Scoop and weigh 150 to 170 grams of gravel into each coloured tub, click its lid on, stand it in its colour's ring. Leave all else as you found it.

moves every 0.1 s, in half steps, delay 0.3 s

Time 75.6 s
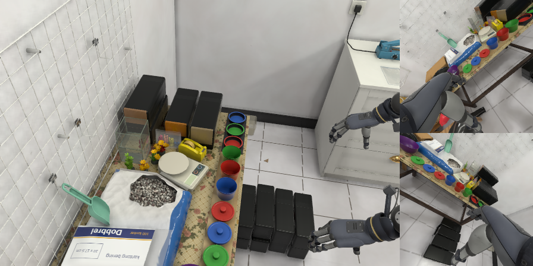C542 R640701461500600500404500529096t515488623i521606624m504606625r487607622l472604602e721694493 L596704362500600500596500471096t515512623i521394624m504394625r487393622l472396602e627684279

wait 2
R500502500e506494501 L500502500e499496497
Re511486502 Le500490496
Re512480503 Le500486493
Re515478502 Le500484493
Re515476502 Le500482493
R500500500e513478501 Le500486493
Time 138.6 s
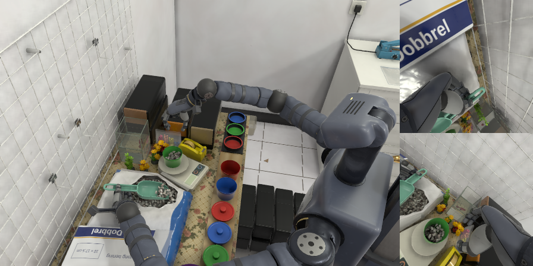C542 R481715494494600499401495515044t515518624i524576625m506576625r490540566l478539560e582692510 L431738433479507598523403511000t515462624i519448625m504450626r487452620l474452609e490694324

L504496474505484470500
L504492482507486466500
L509488489509488463500
L513488494509488463500
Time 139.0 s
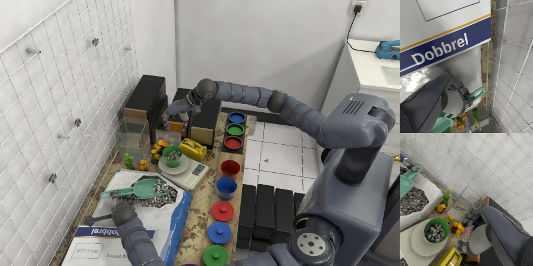C542 R481715494494600499401495515044t515518624i524576625m506576625r490540566l478539560e582692510 L430739426467511594498401511000t515462624i519448625m504450626r487452621l473452609e490693320

L519490495510490464500
L521488496510492464500
L519490495507494469500
L515490498505494480500t499471486l500501500
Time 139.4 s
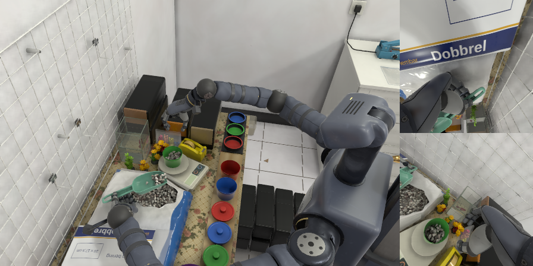C542 R481715494494600499401495515044t515518624i524576625m506576625r490540566l478539560e582692510 L433737424462514592472404503000t515462624i519448625m504450626r487452621l473452609e491693319

L509496501502496489500
L502496504501498498500
L498492511496498510500
L498486518492494521500
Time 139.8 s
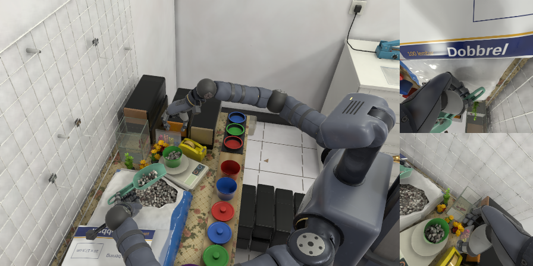C542 R481715494494600499401495515044t515518624i524576625m506576625r490540566l478539560e582692510 L436735424461516591457410497000t515462624i519448625m504450626r487452621l473452609e491693318

L499478525489490529500
L502474532486488534500
L504472535485488535500
L508472536486490534500
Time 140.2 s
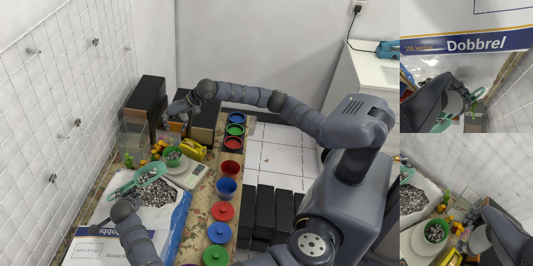C542 R481715494494600499401495515044t515518624i524576625m506576625r490540566l478539560e582692510 L435733427455515588469405501000t515462624i519448625m504450626r487452621l473452609e490689319

L509478527490492527500
L507484516494494517500e497484517
L503492507497496508500e498486511
L501496503e499496506
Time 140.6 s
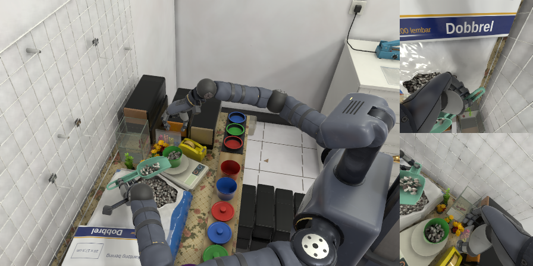C542 R481715494494600499401495515044t515518624i524576625m506576625r490540566l478539560e582692510 L436727434446512583492401509000t515462624i519448625m504450626r487452621l473452609e489682325

L500502500500500500500
hold
hold
hold
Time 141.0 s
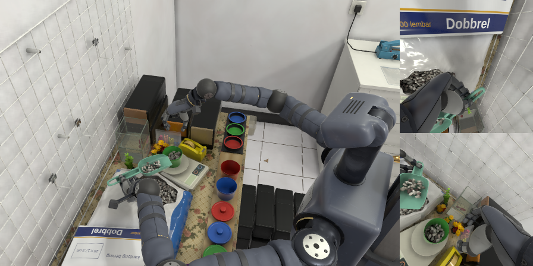C542 R481715494494600499401495515044t515518624i524576625m506576625r490540566l478539560e582692510 L437726435444511582495401510000t515462624i519448625m504450626r487452621l473452609e488681327

hold
hold
L500496507499498502500
L501494517497498505500
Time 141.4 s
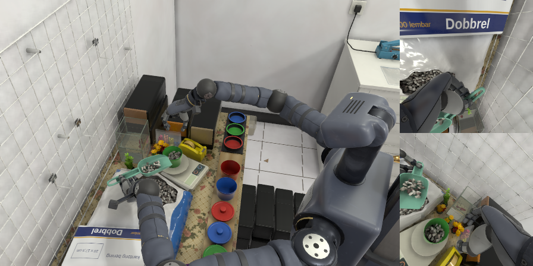C542 R481715494494600499401495515044t515518624i524576625m506576625r490540566l478539560e582692510 L436726435444511582496401510000t515462624i519448625m504450626r487452621l473452609e488681327

L502488532495496509500
L500486542494494510500
L501482552492492514500
L501482555491492515500t498471486i501517492
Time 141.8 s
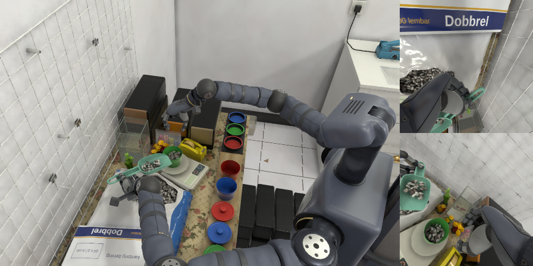C542 R481715494494600499401495515044t515518624i524576625m506576625r490540566l478539560e582692510 L436725438442510581499401512000t515462624i519448625m504450626r487452621l473452609e488681330

L503478551489494517500
L505478545488494519500e503480560
L510474534486496522500
L512470522484498526500
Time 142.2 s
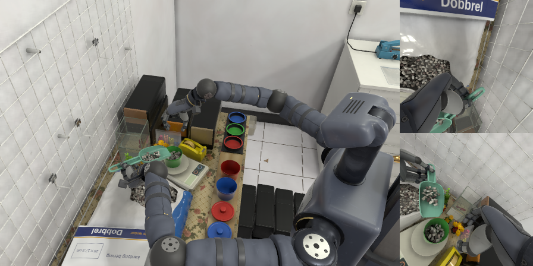C542 R481715494494600499401495515044t515518624i524576625m506576625r490540566l478539560e582692510 L436722448438510578508402518000t514462624i517448625m504449626r487452621l473452609e487680340

L516470512483498527500
L517472511485500528500
L517476511486500527500
L517478511486500522500
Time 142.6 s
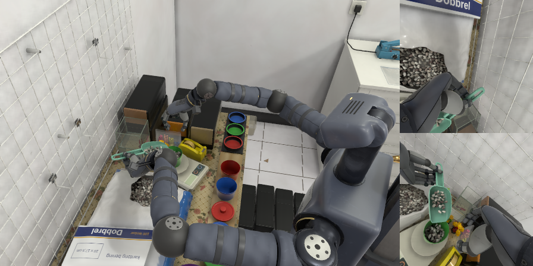C542 R481715494494600499401495515044t515518624i524576625m506576625r490540566l478539560e582692510 L438716454434507575524407529000t514462624i517448625m504449626r487452621l473452609e487676351

L515480509489500517500i503518491m501507496
L513482506492500514500
L511486505493500512500
L509490505494500510500i501516493
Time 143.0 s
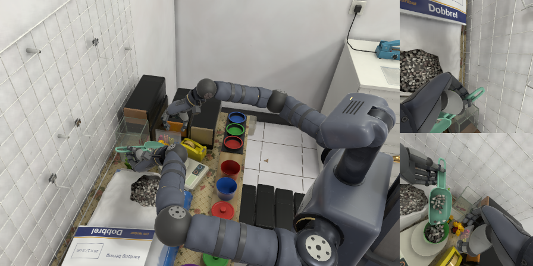C542 R481715494494600499401495515044t515518624i524576625m506576625r490540566l478539560e582692510 L442710457434503575541418540000t514462624i517448625m504449626r487452621l473453609e489672357

L509490505494500510500
L509490505494498510500
L512488507494500513500i503519491
L514484508493500515500
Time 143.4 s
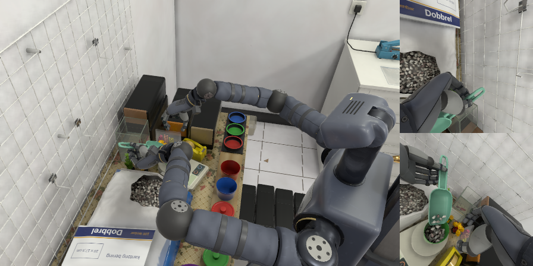C542 R481715494494600499401495515044t515518624i524576625m506576625r490540566l478539560e582692510 L444708458433501575548424544000t514462624i516447625m504450626r487453620l473453609e489670360

L515482507492500514500
L515484507493500512500t498470486i500517492
L510490506495500509500
L507494504497500505500i499515493r502507496
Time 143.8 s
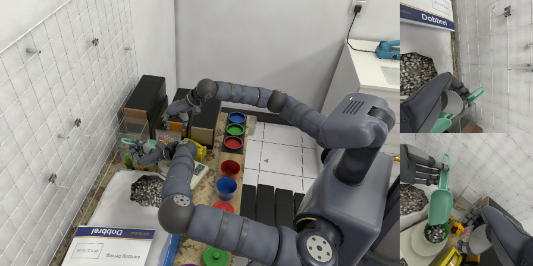C542 R481715494494600499401495515044t515518624i524576625m506576625r490540566l478539560e582692510 L446705459433499574554430547000t514462624i520448625m504450626r487453621l473453609e490669362

Li497512494l501501499
L502498501499500502500
hold
Li498515493r502507496
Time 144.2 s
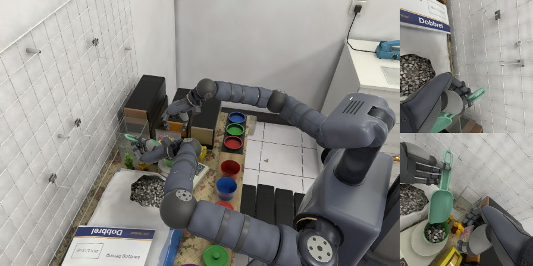C542 R481715494494600499401495515044t515518624i524576625m506576625r490540566l478539560e582692510 L448703460433498575558435550000t515463624i523448625m504450625r487452621l473452609e491667365

hold
hold
L492494497502504501500t499470486i497514494r501506497
L483488494502510501500
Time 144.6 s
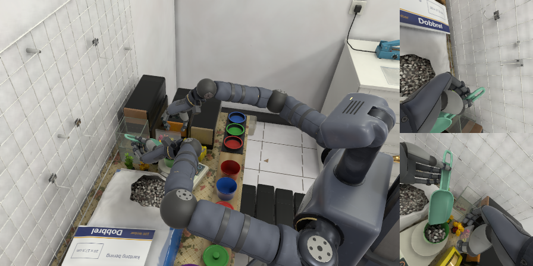C542 R481715494494600499401495515044t515518624i524576625m506576625r490540566l478539560e582692510 L448703461433498575558436550000t515462624i523447625m504450626r488452621l473453608e491667365

L464488482501522503500e489492449
L447492472501534503500e486494421
L437500461500542504500e486506404
L436512458499548506500e489520404
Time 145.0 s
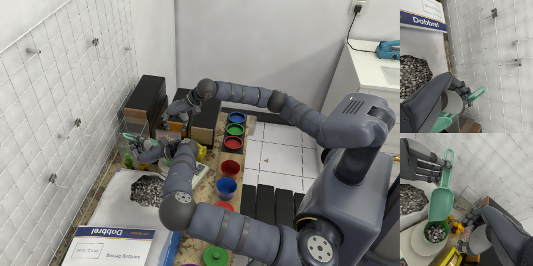C542 R481715494494600499401495515044t515518624i524576625m506576625r490540566l478539560e582692510 L444701460440496580563436545000t515462624i523448625m504450626r488452621l473452609e490666359

L442520464498550511500
L453526473499550513500e494558430
L466532483498546515500e494590449
Re500500500 L476538490499538516500e497596467
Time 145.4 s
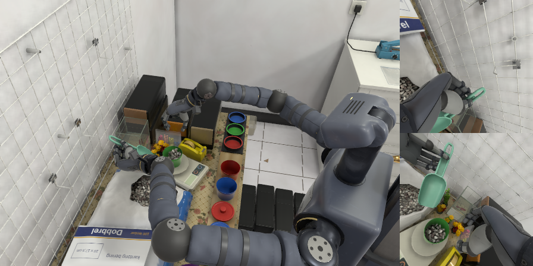C542 R481715494494600499401495515044t515518624i524576625m506576625r490540566l478539560e582692510 L434702453465495593575439525000t515462624i523448625m504450626r488452621l473452609e488668345

L491546492502524515500t500470485e503596480
L506552494502512513500e507600488
L515552495501504510500e513590487
L517546496e514574492
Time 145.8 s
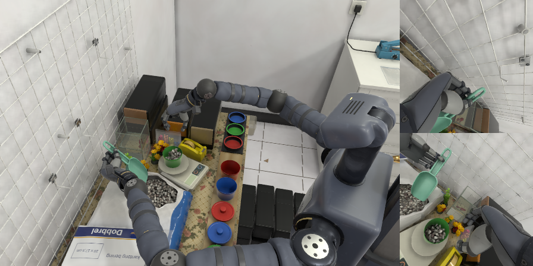C542 R481715494494600499401495515044t515518624i524576625m506576625r490540566l478539560e582692510 L428709451495493600585448501000t515462624i523448625m504450626r488452621l473452609e487683334

L513542501499502497500t500470486i496515493e511548497
L512540507499504490500i496516492r501506497l499499500e503518507
L509542515497510482500e492482521
L507536523496514476500i503518492e486440531
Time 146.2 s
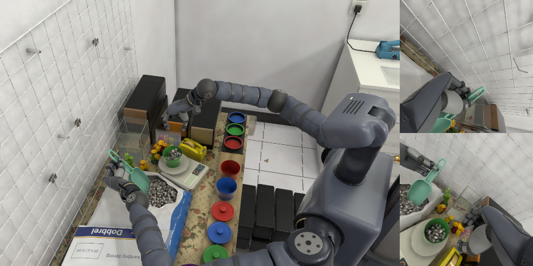C542 R481715494494600499401495515044t515518624i524576625m506576625r490540566l478539560e582692510 L431719450499493600588452498000t515462624i523447625m504450625r488453620l474453608e489701331

L509532527495518478500
L510522525494522482500e487402563
Re500498500 L513514520494524487500e496406568
L518506516495524492500e503430560
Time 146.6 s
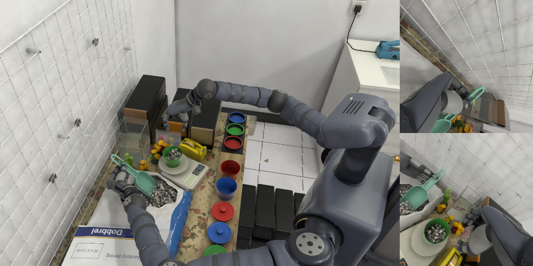C542 R481715494494600499401495515044t515518624i524576625m506576625r490540566l478539560e582692510 L433728454508495600579440490000t515462624i518447625m504450625r488454620l473452608e487694338

L527508510497524493500
L533506499498518496500
L533506485
L531506470500496500500
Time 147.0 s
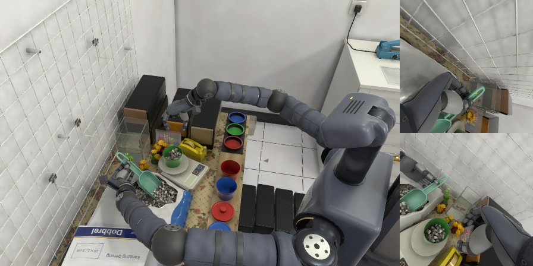C542 R481715494494600499401495515044t515518624i524576625m506576625r490540566l478539560e582692510 L438730458526496597572434478000t515462624i519447625m504450625r488453620l473452608e487679350

L526508462500486500500
L519506458498480499500
L517506457498478499500
L515508457498476499500
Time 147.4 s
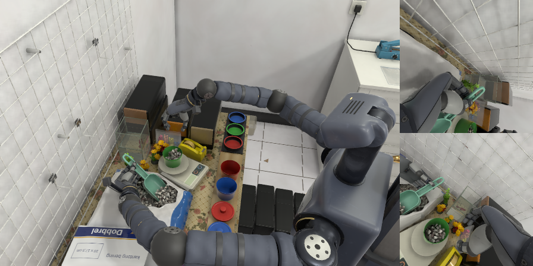C542 R481715494494600499401495515044t515518624i524576625m506576625r490540566l478539560e582692510 L443730454526496596571433478000t516462624i519447625m504450625r488453620l473452608e487678345

L507512458498478496500
L498516461496480491500
L496522472497484486500t498471486r501505497
L498526477496486483500
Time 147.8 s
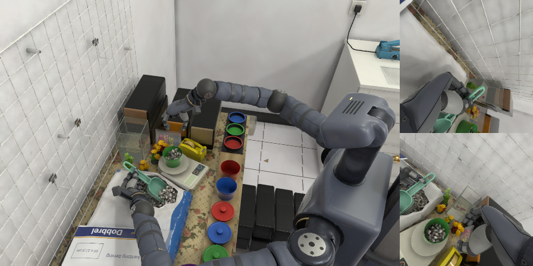C542 R481715494494600499401495515044t515518624i524576625m506576625r490540566l478539560e582692510 L445730446510496599573432490000t516462624i519447625m504449625r488453620l473452608e489693327

L498526477495488485500
L498524477497488486500
L500522481497490486500
L500520486497494489500
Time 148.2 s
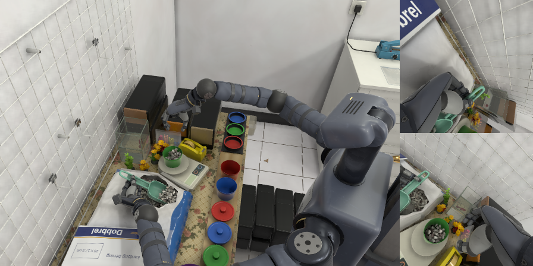C542 R481715494494600499401495515044t515518624i524576625m506576625r490540566l478539560e582692510 L443734441498498600566425500000t516462624i519447625m504449625r488453620l473452608e491701322

L492516490497496489500
L486514492498498485500
L479510489500494481500
L473508483500490481500e495476504
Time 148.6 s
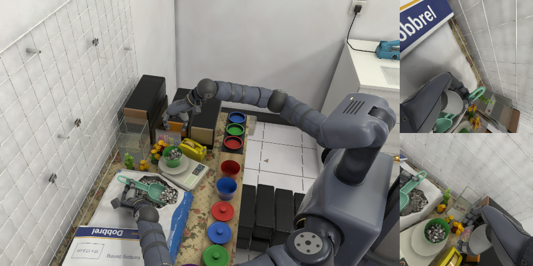C542 R481715494494600499401495515044t515518624i524576625m506576625r490540566l478539560e582692510 L442736438492501600558419505000t515462624i519447625m504449626r487452621l473452608e491700321

R502502489 L471510478501488479500
R507506474 L472510473501486479500i501515493
R515512448501498498500 L475512473499484478500
R524516423 L475512473499484476500
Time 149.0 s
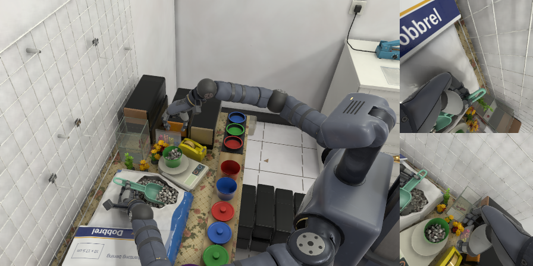C542 R481715493494600499401495515044t515518624i524576625m506576625r490540566l478539560e582692510 L437737436486502599545411508000t514462624i519449625m504449626r487451621l472451609e490695322

R530520406 L478514475501486472500
R533522398499498497500e491510492 L481514477502488471500
R534520396e482508487 L487510475503490469500
R534522396e477508484 L494506475503490469500
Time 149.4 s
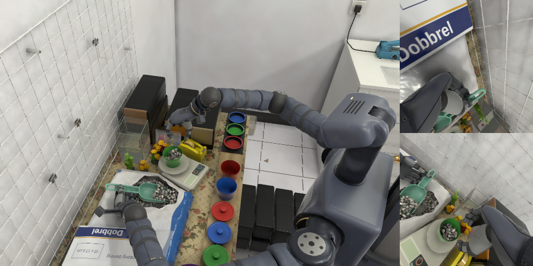C542 R486717481495600499401495515044t515518624i524576625m506576625r490540566l478539560e582694510 L432738432477504597531406512000t514462624i519449625m504449626r487451621l472451609e490694322

R534522396499498497500 L499504476504488467500
R534520396 L504498479505488465500
R535520394 L508494484507490462500
R536522393501498498500 L513490487510490461500
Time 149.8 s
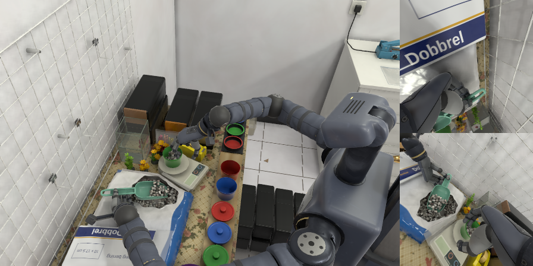C542 R494722456496600499401496514044t515518624i524576625m506576625r490540566l478539560e578697507 L430738428469508595505401510000t514462624i519449625m504450626r487451621l472451609e490693321

R535520397 L517488492510490461500
R534520399499498497500e452506449 L522488495510490461500
R535520397e450506443 L521488496509492466500
R536520396502498497500e448508435 L518490497508494472500
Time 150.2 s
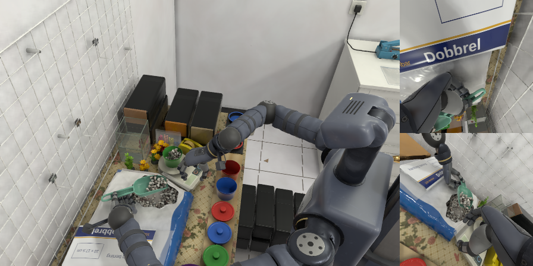C542 R502727434497600500401497512044t515518624i523576625m506577625r490540566l478539560e569700498 L432737425464512593477403503000t514462624i519448625m504449626r487451621l472451609e491694319

R536522396e450512429 L513494498504496482500
R535520397e453510424 L507496500
R535520397499498497500e455490425 L503494507498498503500
R534520396e455464425 L499488513493496515500m500506497l499502500
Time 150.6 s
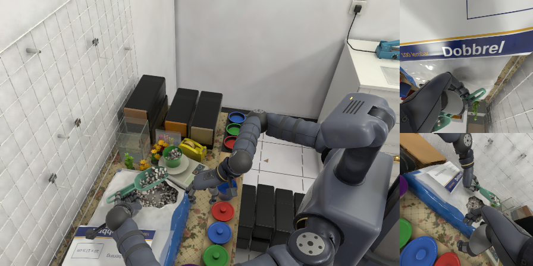C542 R509731414498600500401498512044t515518624i523576625m506577625r490540566l478539560e561701489 L436736424462514591459409497000t514462624i519448625m504449626r487451621l472451609e491694318

R531524404e462474425 L498482522490492524500
R524532416 L498476529487490532500
R514536436 L502472534487488537500
R503538457 L507470537487488537500
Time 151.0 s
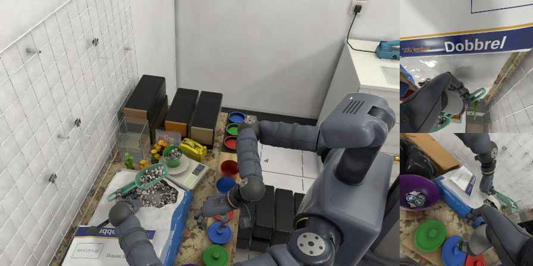C542 R517736390500600500401500511044t515518624i523576625m506577625r490540566l478539560e549697468 L435734427458514589467406500000t514462624i519448625m504449626r487451621l471451609e491691319

R499530476 L509474531488490530500
R497516489 L507482523492492521500
R499506494 L504490512495496511500
R501502498
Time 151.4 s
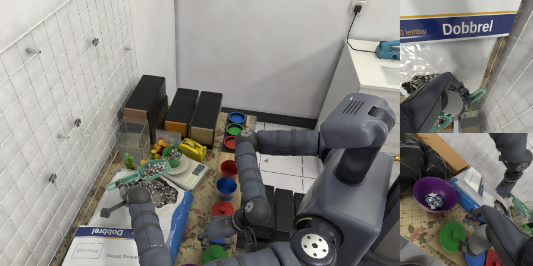C542 R519743380500600500401500511044t515518624i523576625m506577625r490540566l478539560e547701459 L436728433449511585490401507000t514462624i519448625m504449626r487451621l471451609e489684323

L500498500
L500500500500498500500
hold
hold
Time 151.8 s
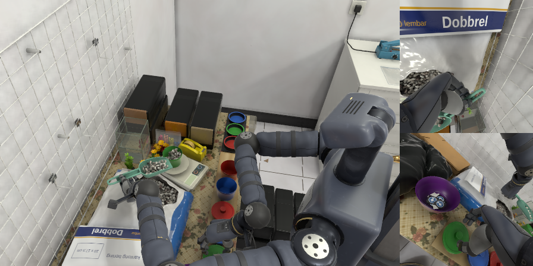C542 R518744379500600500401500511044t515518624i523576625m506577625r490540566l478539560e547702457 L436726435446510583497401510000t514462624i519448625m504449626r487451621l471451609e488683326

hold
Lt501471486l501502499
hold
hold
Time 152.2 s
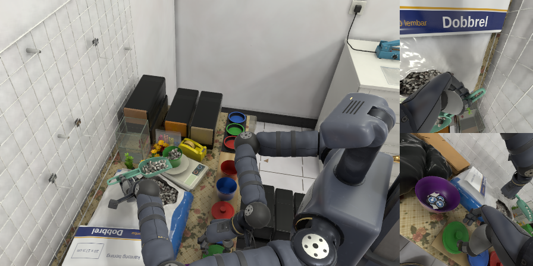C542 R518744379500600500401500511044t515518624i523576625m506577625r490540566l478539560e547702458 L436727435445510583498401510000t514462624i519448625m504449626r487451621l471451609e488683327

hold
hold
hold
hold
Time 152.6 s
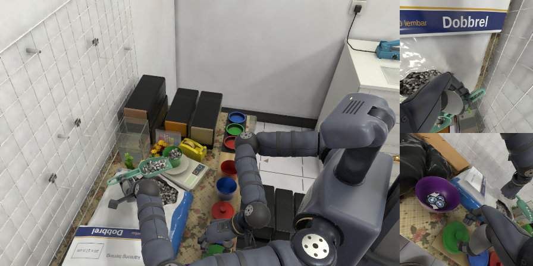C542 R518744379500600500401500511044t515518624i523576625m506577625r490540566l478539560e547702458 L436727435445510583497401510000t514462624i519448625m504449626r487451621l472452609e488683327

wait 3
R500508500
R501516498
R503526499
R503532499500498500500e508528503
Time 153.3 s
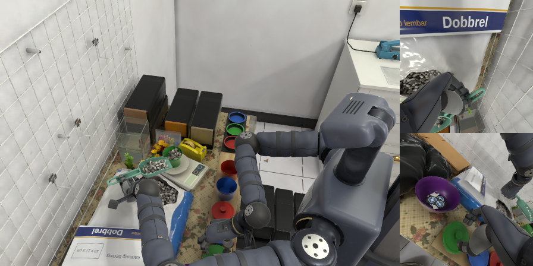C542 R518744379500600500401500511044t515518624i523576625m506577625r490540566l478539560e547702458 L436727435445510583497401510000t514462624i519448625m504449626r487451621l472452609e488683327

R502528501e511534502
R500520500e510532499
R500510500
hold
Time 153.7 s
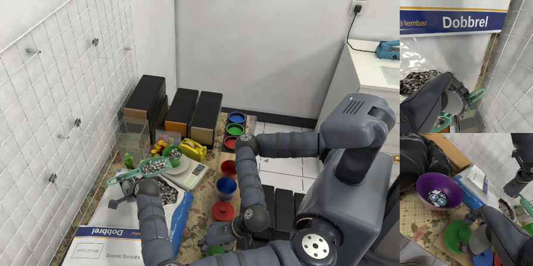C542 R519750379500600500400500510044t515518624i523576625m506577625r490540566l478539560e549707458 L436727435445510583497401510000t514462624i519448625m504449626r487451621l472452609e488683327

hold
Rt500508500i500492500m500493500 L500498500
Rt500512500i500489500m500489500 Lt501471487i501515493r502506497l500502499
Ri500488500m500489500
Rt500511500i500489500m500489500
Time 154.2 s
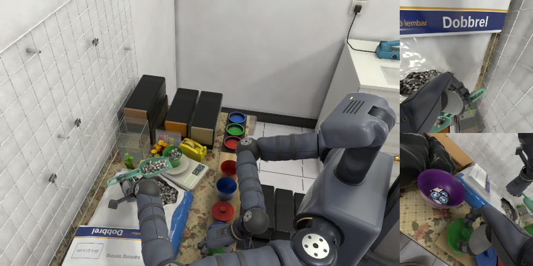C542 R519752379500600500400500510044t515518624i523576625m506577625r490540566l478539560e549709457 L436727435445510583497401510000t514462624i519448625m504449626r487451621l472452609e488683327

Rt500508500i500495500m500496500 Li499511495r501505497
Rt500504500i500496500m500501500
Rt500505500i500499500
Rt501507498i499496499m500496499r500500499l501500499
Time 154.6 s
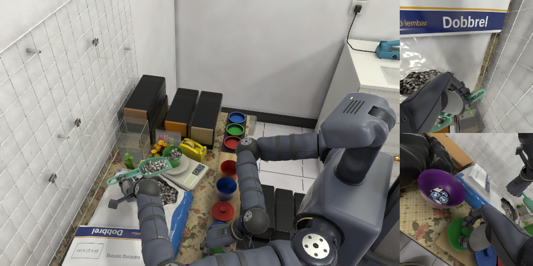C542 R519752379500600500400500510021t515528625i524562626m506564626r490540566l478539560e549709457 L436726435445510583497401510000t515462624i522448625m504449626r488451621l472451609e488683327

Rt502517494i499491497m499490497r500500497l501500497
Rt503526490i498486495m499486495
Rm499487495r500500497l501500497
Rr500500497l501500497
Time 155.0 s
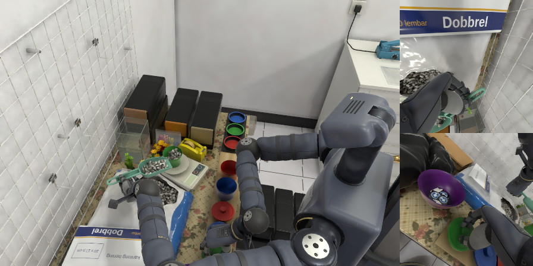C542 R519752379500600500400500510016t515532624i524561626m506564625r490540566l479539560e549709457 L436726435445510583497401510000t515462624i521447625m504449626r488450621l472451609e488683327

Rr500500497
Rt502522491i498489496r500500497l500500498
Rt502521492i498490496m500489495r500500497l500500498
Rt501519493i498491497m500490496l500500498
